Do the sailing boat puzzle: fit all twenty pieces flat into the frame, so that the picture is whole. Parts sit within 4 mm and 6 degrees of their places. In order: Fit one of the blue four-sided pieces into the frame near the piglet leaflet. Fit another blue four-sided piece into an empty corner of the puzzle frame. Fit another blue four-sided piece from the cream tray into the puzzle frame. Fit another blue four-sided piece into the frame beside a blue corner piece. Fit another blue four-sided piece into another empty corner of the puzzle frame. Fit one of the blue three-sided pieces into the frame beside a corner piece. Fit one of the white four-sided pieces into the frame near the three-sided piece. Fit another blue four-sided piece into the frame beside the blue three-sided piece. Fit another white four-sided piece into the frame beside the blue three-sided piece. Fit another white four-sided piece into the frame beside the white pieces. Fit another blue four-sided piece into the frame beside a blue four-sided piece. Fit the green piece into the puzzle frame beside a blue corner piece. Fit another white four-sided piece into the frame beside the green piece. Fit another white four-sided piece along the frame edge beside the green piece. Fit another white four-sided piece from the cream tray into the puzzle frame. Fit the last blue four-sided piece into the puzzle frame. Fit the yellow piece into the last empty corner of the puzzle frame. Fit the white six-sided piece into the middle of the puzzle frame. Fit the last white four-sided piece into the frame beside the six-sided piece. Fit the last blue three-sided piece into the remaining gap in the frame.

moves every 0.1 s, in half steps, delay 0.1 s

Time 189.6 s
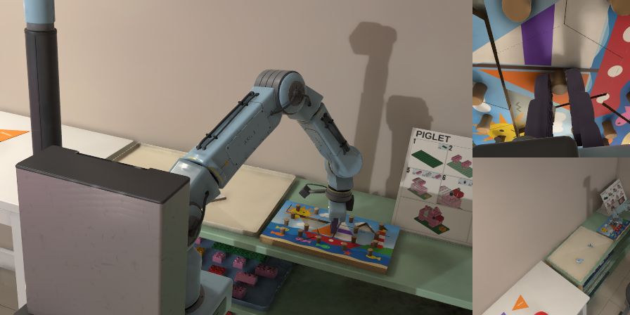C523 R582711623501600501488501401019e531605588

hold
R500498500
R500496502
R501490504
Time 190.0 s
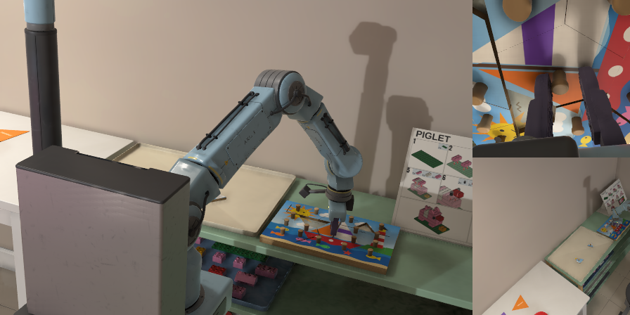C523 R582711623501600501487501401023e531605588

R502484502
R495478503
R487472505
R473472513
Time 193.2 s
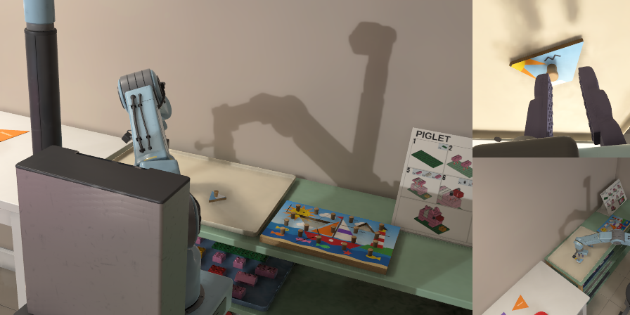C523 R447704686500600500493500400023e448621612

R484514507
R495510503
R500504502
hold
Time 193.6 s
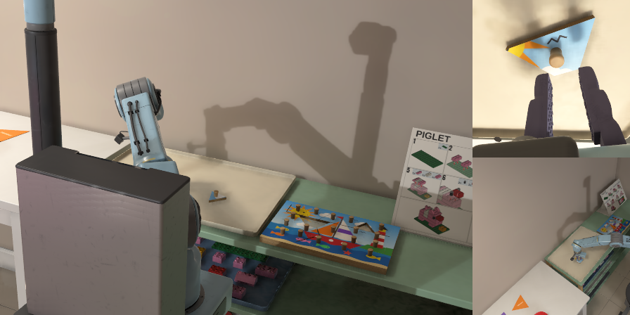C523 R444706688500600500493500400023e447624613

hold
R500500500
R502506500
R508514502
R510522502
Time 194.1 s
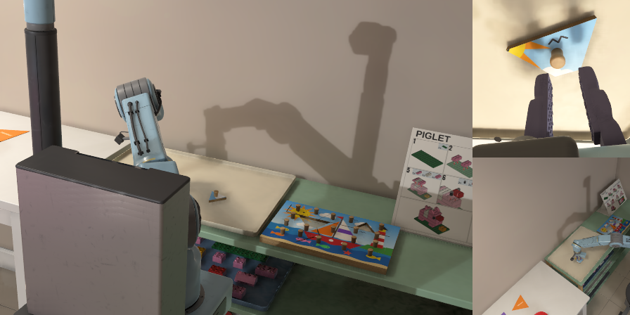C523 R444707688500600500493500400023e447625613

R506528501
R502526500
R500518500
hold
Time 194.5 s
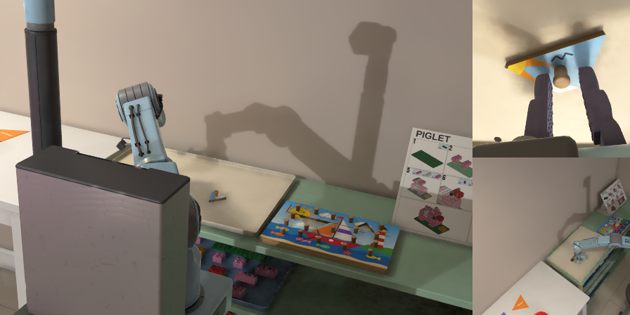C523 R445713688500600500493500400023e448628614

hold
R500500500500498500487
hold
hold
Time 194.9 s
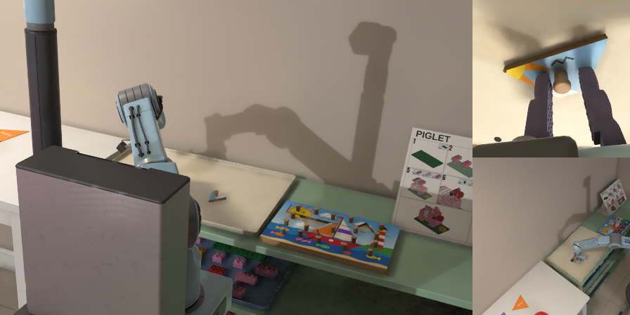C523 R445713688500600500494500400021e448628614

hold
R500498500
R500488500
R500476500500500500496
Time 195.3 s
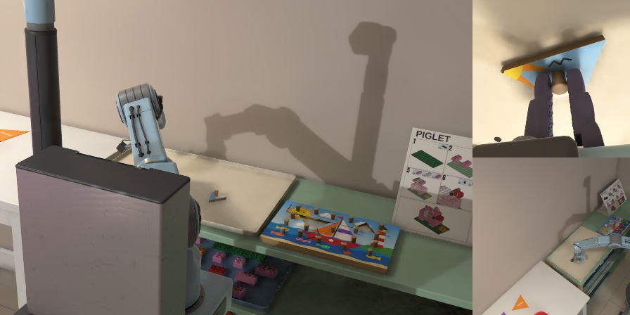C523 R445713688500600500494500400013e448628614

R502462498
R507454497
R520458492500496500500
R536470483500490500500
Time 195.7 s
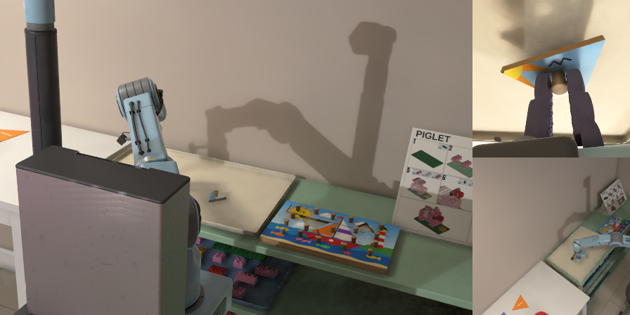C523 R446704688500600500494500400013e449621612

R558484475500484500500
R574494468500480500500
R587500462498478500500
R596498458498476500500
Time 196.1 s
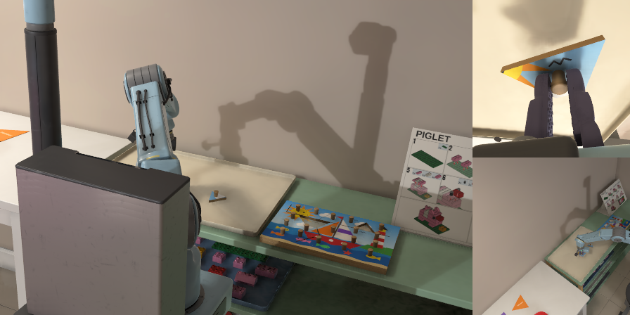C523 R460702682500600500507500400013e457611609

R600500457500472500500
R600500457500472500500
R601500455500474500500
R603498455500474500500
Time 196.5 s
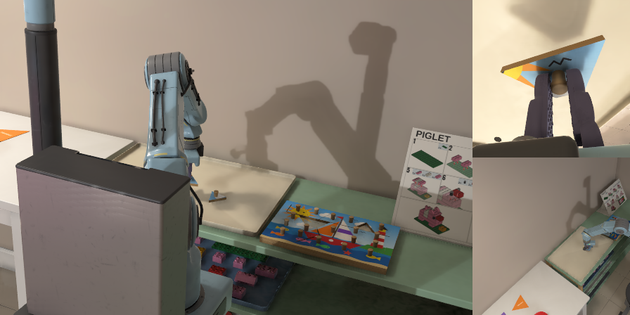C523 R482702672500600500527500404013e471602607

R600498457498474500500
R598500458498474500500
R600500457500474500500
R603498455500474500500
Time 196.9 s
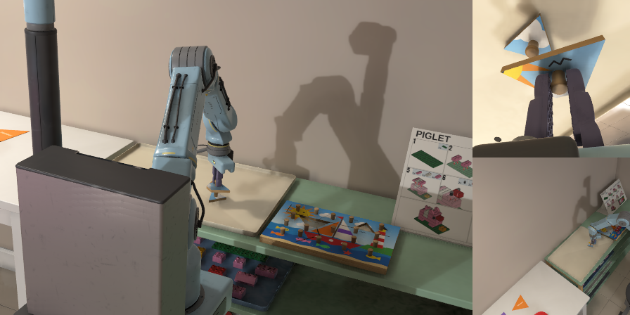C523 R508702661500600499548499413013e486597603

R600498457500474500500
R602500459500474498500
R602500457500474500500
R598500458500474500500
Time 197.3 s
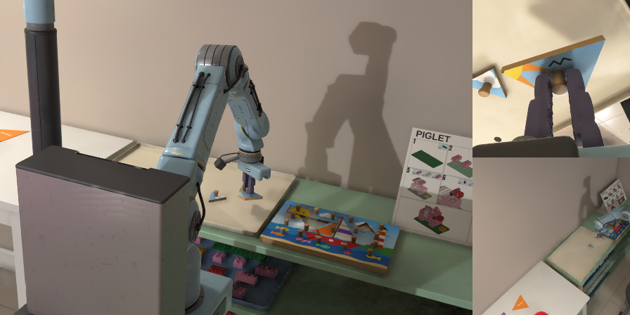C523 R530701651501600499565499424013e502595598

R600500459500474500500
R600500459500474500500
R598500458500474498500
R591500461500476498500
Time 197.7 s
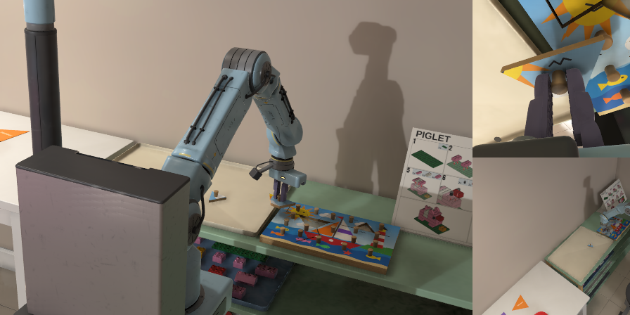C523 R550702643501600499578499437013e517596591

R580502467500480500500
R567508473500484500500
R542512482502488500500
R527512489
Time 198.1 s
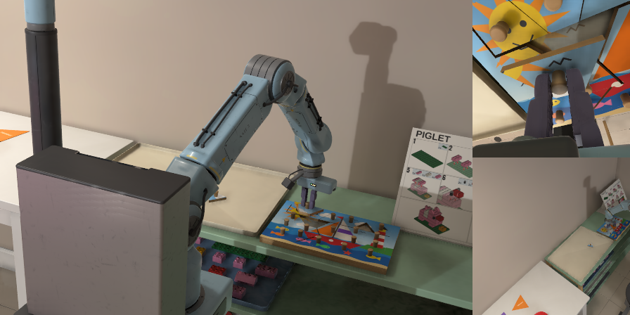C523 R566703636501600500586499449013e527599587

R513506495500498500500
R502502500
hold
hold
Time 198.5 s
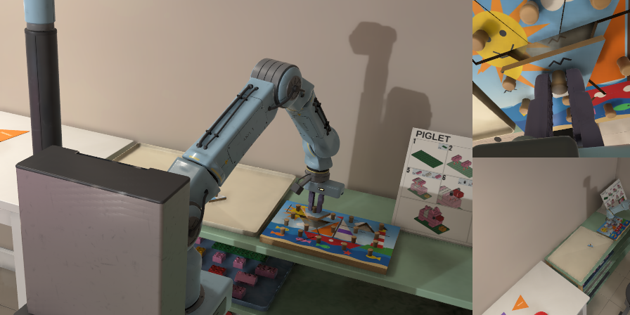C523 R568704635501600500587499451013e528600587

R500510500
R500522500498500500500
R502524500
R500518500
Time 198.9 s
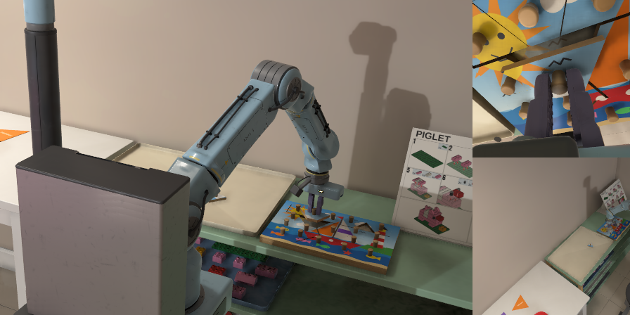C523 R568707635501600499587498451013e529602588

R500512500
R500508500
R500506500
R500506500
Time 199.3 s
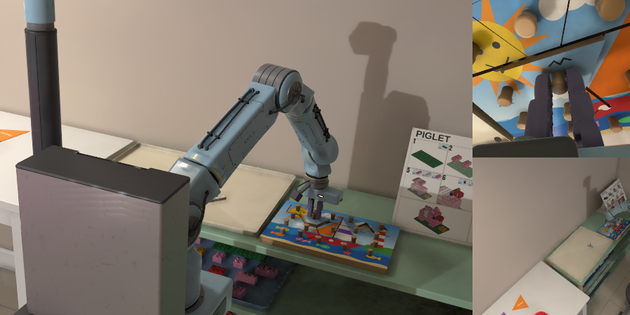C523 R568709635501600499587498451013e530604589

R502508502
R501508504
R502508502
hold
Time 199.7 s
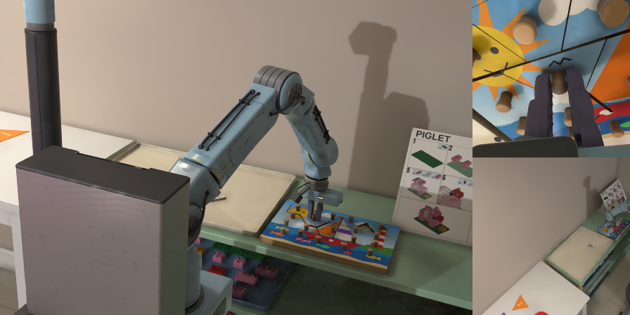C523 R569711635501600499587498451013e530605589

R500502500
hold
hold
R500500500500498500510
R500500500500498500509
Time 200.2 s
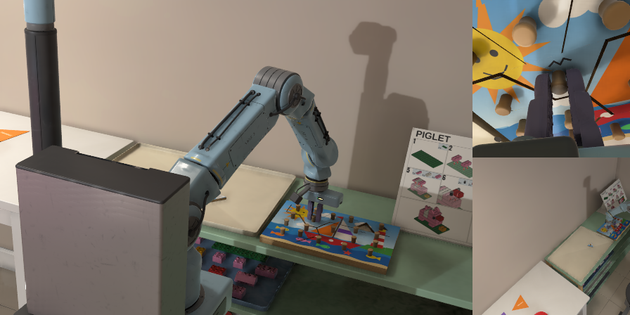C523 R569711635501600499587498451013e530605589

hold
hold
hold
R498496502
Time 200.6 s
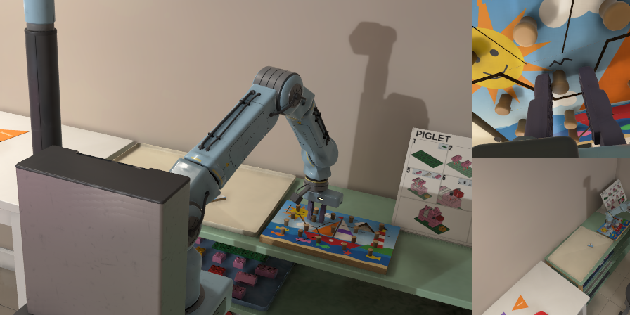C523 R569711635501600499587498452022e530605589

R496490501
R498484502
R495478503
R489470506
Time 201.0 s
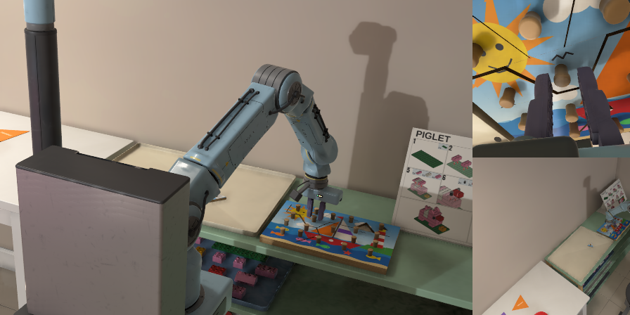C523 R568708636501600499587498452022e529603589

R473472511
R458480518
R441490529
R425496536
